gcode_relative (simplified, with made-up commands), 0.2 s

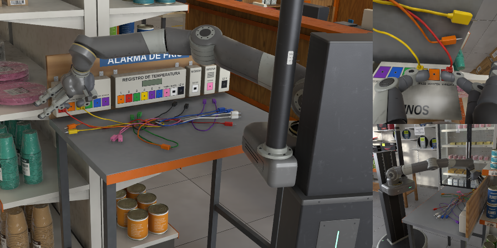R 602 670 63, 47 17 -86, -35 94 0, 23, tips 0 -24 156, 30 125 157, 0 22 159, -30 123 159. Camera -1175 636 687, 91 -20 -36, -20 -98 4

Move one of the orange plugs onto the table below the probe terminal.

G91 G1 X-2.6 Y-0.8 Z-0.3 A0.0 B0.0 C0.0 S36.4
